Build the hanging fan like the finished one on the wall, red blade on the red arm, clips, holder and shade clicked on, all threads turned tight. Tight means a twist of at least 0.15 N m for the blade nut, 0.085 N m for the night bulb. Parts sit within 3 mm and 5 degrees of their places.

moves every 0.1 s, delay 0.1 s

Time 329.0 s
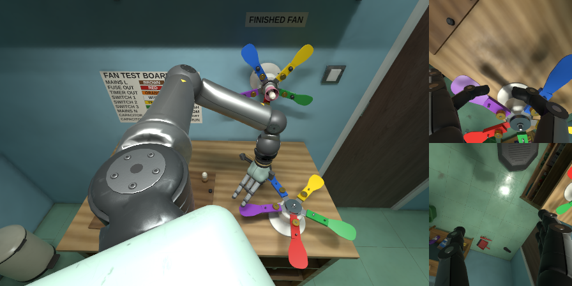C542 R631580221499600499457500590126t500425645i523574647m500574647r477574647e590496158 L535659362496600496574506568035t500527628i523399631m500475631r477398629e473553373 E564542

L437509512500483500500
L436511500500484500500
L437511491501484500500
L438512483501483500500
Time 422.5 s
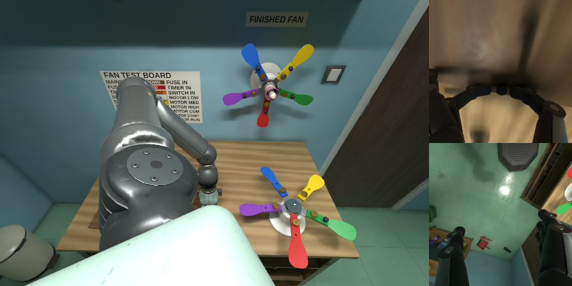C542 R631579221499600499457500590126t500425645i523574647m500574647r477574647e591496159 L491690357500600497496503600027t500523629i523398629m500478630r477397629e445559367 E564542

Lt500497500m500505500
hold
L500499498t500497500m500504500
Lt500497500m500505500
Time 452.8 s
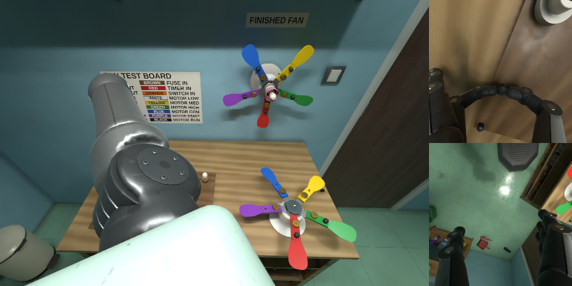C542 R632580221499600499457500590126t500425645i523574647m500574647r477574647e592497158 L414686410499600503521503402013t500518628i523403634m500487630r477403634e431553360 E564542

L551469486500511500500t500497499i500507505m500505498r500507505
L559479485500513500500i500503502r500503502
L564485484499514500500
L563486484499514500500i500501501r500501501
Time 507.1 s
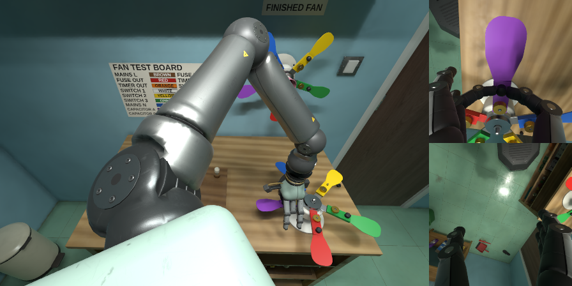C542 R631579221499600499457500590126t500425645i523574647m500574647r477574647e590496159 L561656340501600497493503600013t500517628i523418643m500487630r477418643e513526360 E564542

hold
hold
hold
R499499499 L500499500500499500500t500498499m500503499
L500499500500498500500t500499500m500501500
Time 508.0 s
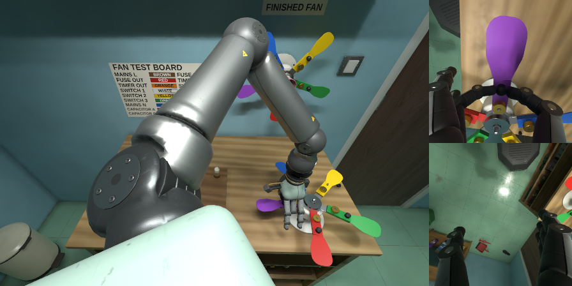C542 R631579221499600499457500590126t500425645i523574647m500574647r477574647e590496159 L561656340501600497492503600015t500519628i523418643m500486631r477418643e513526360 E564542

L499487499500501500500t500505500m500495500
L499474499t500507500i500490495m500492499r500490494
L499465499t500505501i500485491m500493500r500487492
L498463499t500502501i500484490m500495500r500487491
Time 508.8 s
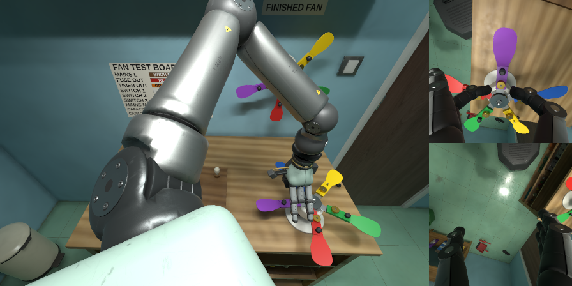C542 R631579221499600499457500590126t500425645i523574647m500574647r477574647e590496159 L561636340502600498493503600029t500524629i523402633m500478631r477400631e505514359 E564542

Lr500499499
hold
L499498499i500498498
R498494499e501495502 L499493499e502496500
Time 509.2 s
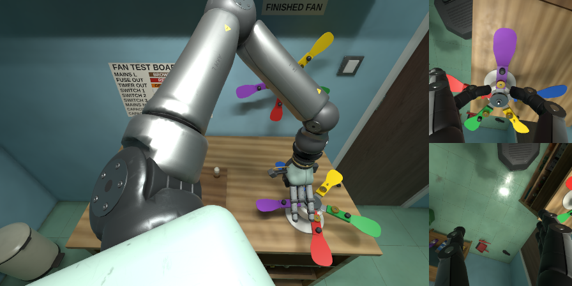C542 R631579221499600499457500590126t500425645i523574647m500574647r477574647e590496159 L561636340501600497493503600029t500524629i523403634m500478631r477398629e504513359 E564542

R499486499e501487503 L499486500e502488500
R499479499e501481503 L499480500e502482500
R499477499e501479503 L499477499e502479499
R498480499e502480503 L499480499e503481499
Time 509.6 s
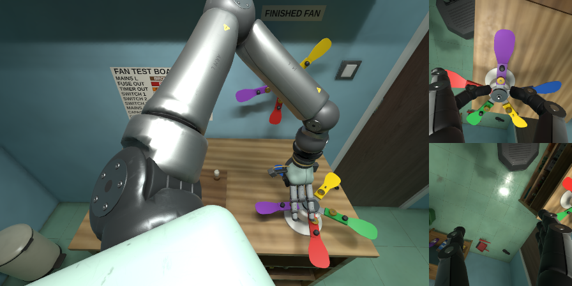C542 R631578221499600499457500590126t500425645i523574647m500574647r477574647e590497159 L561635340501600497493503600029t500524629i523405635m500478631r477398629e504514359 E564542

R499485499e502485503 L499485499e504486500
Le503495500
hold
L500500500
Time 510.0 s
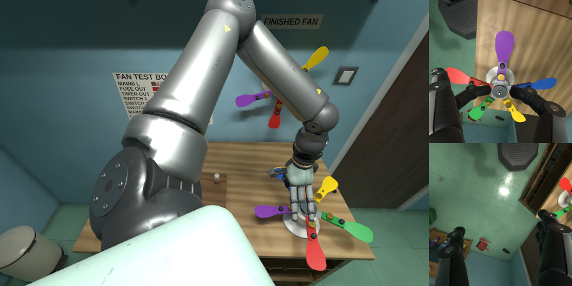C542 R631579221499600499457500590126t500425645i523574647m500574647r477574647e590496159 L561636340501600497493503600029t500524629i523405635m500478631r477398629e504513359 E564542

hold
hold
hold
L498498500
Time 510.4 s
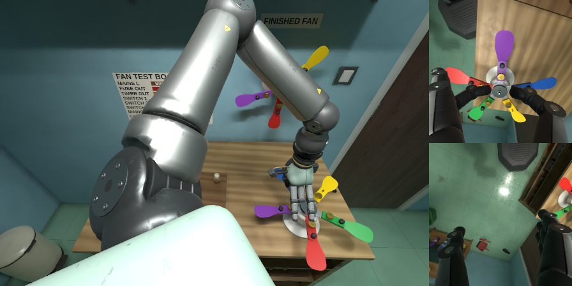C542 R631579221499600499457500590126t500425645i523574647m500574647r477574647e590496158 L561636340501600497493503600029t500524629i523405635m500478631r477398629e504513359 E564542

L497497503
L496497507501499499500
L495496511502497499500e495496500
L494494514502497498500e492494500
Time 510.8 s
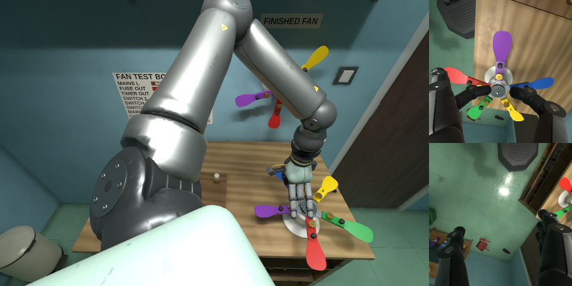C542 R631579221499600499457500590126t500425645i523574647m500574647r477574647e590496159 L560635342502600498492502600029t500524629i523405635m500478631r477398629e503513359 E564542

L493492516502496498500e489494501
L490492519503495498500e486495502
L488491521503495498500e484495502
L487490523503494497500e482494501
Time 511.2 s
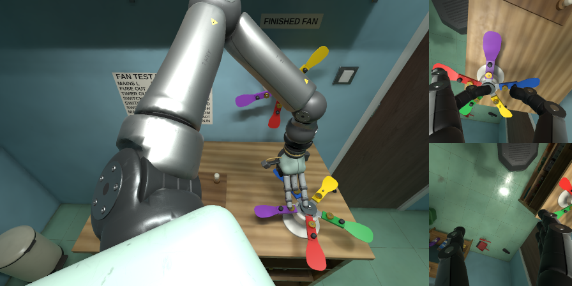C542 R631579221499600499457500590126t500425645i523574647m500574647r477574647e590496158 L557632351505600502485499599029t500524629i523405635m500478631r477398629e497511360 E564542

L486490524503493497500e480494501
L483490524503493497500e478496502
L481490524504493497500e475496502
L480491524503492496500e473498501
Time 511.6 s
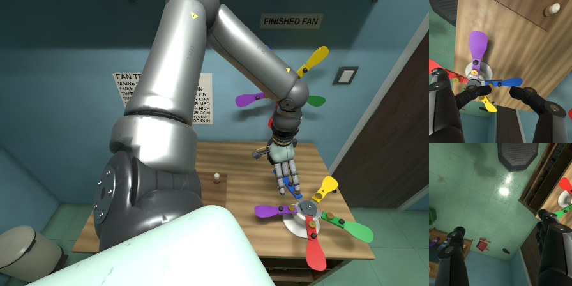C542 R631579221499600499457500590126t500425645i523574647m500574647r477574647e590496158 L551628362509599507475495597029t500524629i523405635m500478631r477398629e487508361 E564542

L479492522502491496500e472499501
L478493520502491496500e471501501
L477495518502491495500e470503501
L477498515501491495500e469506501
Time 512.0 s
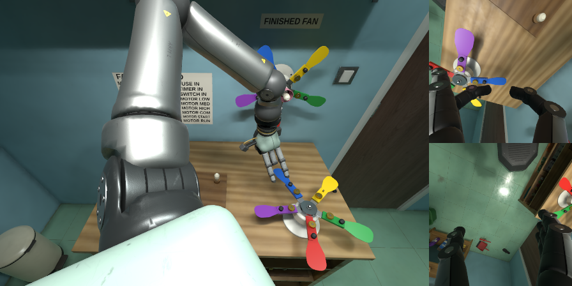C542 R631579221499600499457500590126t500425645i523574647m500574647r477574647e590496158 L542625371514598512462494593029t500524629i523405635m500478631r477398629e473508362 E564542

L478499512500492495500
R499500499 L478501510499491496500
L479502508499491497500
L479503507498491497500e474516500
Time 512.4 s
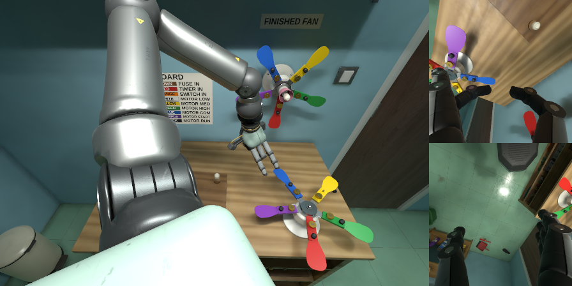C542 R631579221499600499457500590126t500425645i523574647m500574647r477574647e591496158 L533625377519597513450498587029t500524629i523405635m500478631r477398629e458512362 E564542

L479505505497490498500e473521501
L480506503496490499500e476521501
L482508500496491499500e479522501
L486510496495493499500e481526502
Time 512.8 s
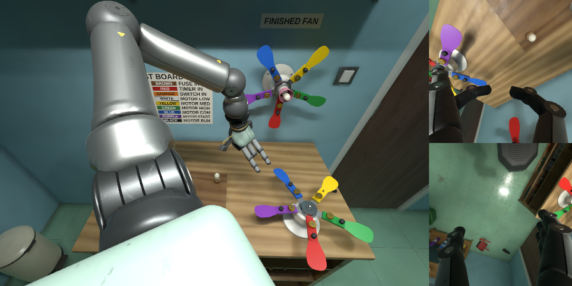C542 R631579221499600499457500590126t500425645i523574647m500574647r477574647e590496159 L525628380521597511438504578029t500524629i523405635m500478631r477398629e447519362 E564542

L491512492494494499500e484527503
L494513489493495499500e488530504
L497514486493496499500e492531504
L502514483494497500500e495530505
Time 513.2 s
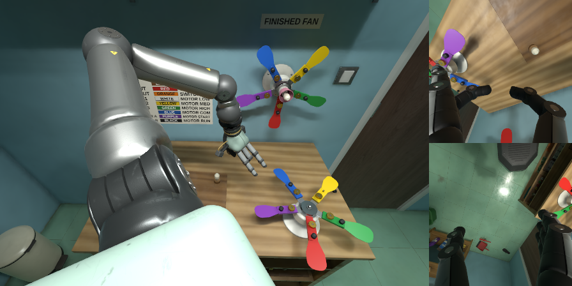C542 R631579221499600499457500590126t500425645i523574647m500574647r477574647e591496159 L522634377522597504432513572029t500524629i523405635m500478631r477398629e439530362 E564542

L505513481494499500500e501530506
L507511480494500500500e503530506
L510510479494501500500e507530507
L513509478494502500500e511527507
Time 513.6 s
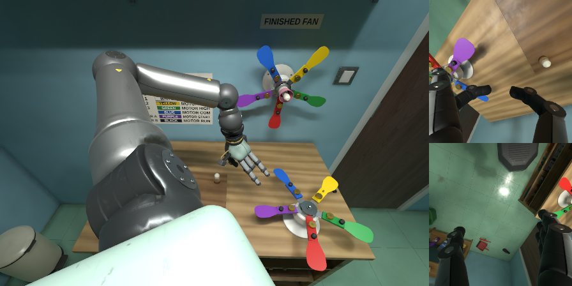C542 R631579221499600499457500590126t500425645i523574647m500574647r477574647e591496159 L524640369522597495430519569029t500524629i523405635m500478631r477398629e438542364 E564542

L514507479495504501500
L514506479496505501500
L515503480497505501500
L514502481498505502500e520516508
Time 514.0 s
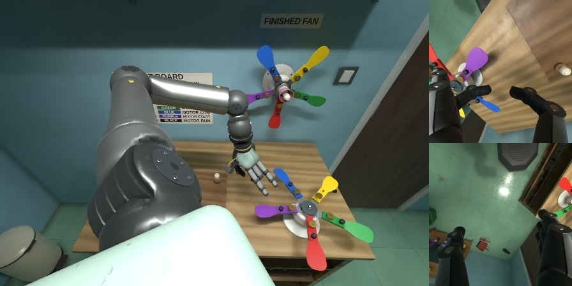C542 R631579221499600499457500590126t500425645i523574647m500574647r477574647e590496159 L530643360520597487434524572029t500524629i523405635m500478631r477398629e444552367 E564542

L515500482499506502500e523511508
L515498485500506502500e524506508
L513498486500506502500e523506506
L512496489501506503500e524503506
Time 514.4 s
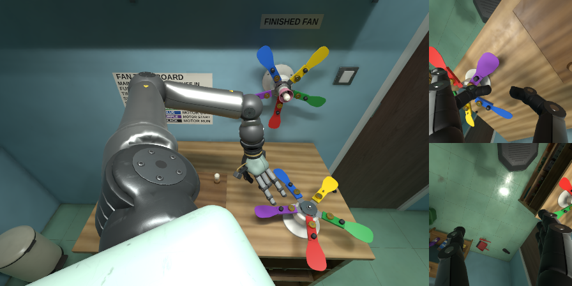C542 R631579221499600499457500590126t500425645i523574647m500574647r477574647e591496159 L536643353516597484440523577029t500524629i523405635m500478631r477398629e452556370 E564542

L510495490502506503500e526499506
L510493493503506503500e525497505
L508493495503506503500e523496504
L507493497503506503500e520494503
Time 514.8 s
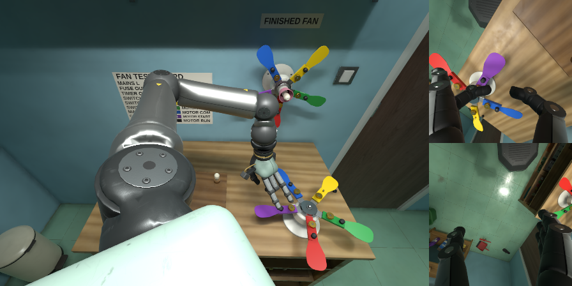C542 R631579221499600499457500590126t500425645i523574647m500574647r477574647e590496159 L541641350510598485446518582029t500524629i523405635m500478631r477398629e462556372 E564542

L506492498504505503500e518492502
L505492499505504502500e519493503
L504492500505504502500e517493502
L503492501504504503500e516492501
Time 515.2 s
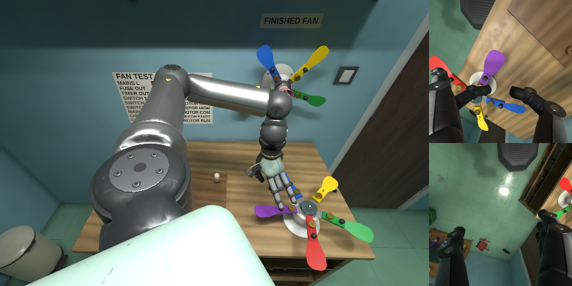C542 R631579221499600499457500590126t500425645i523574647m500574647r477574647e590496159 L543638350506599491452511587029t500524629i523405635m500478631r477398629e469553373 E564542

L503492502504503503500e516491502
L502492502504503502500e512493501
L502493502503502501500e510493499
L500494502503502502500e510493500
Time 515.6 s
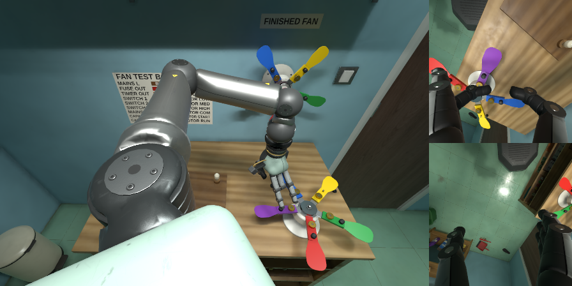C542 R631579221499600499457500590126t500425645i523574647m500574647r477574647e590496159 L545636351502600496456504590029t500524629i523405635m500478631r477398629e474550373 E564542

L500494502e509492499
L500496501502501501500
L500497501
L500497500
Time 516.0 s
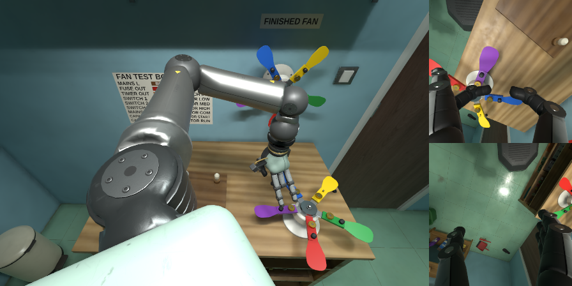C542 R631579221499600499457500590126t500425645i523574647m500574647r477574647e590496159 L545634352500600499458501591029t500524629i523405635m500478631r477398629e477547373 E564542

L500498500501500500500
L499499499
hold
hold
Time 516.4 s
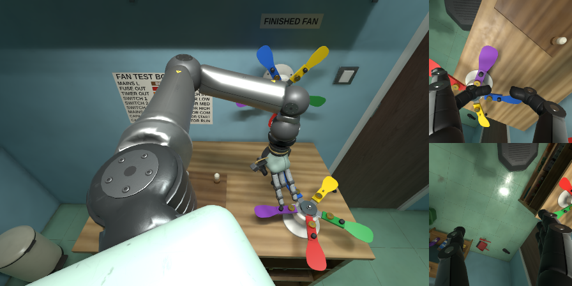C542 R631579221499600499457500590126t500425645i523574647m500574647r477574647e590496158 L545634353500600500458500591029t500524629i523405635m500478631r477398629e478547373 E564542

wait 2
B502499501
B511494505
B523487509
B530483512
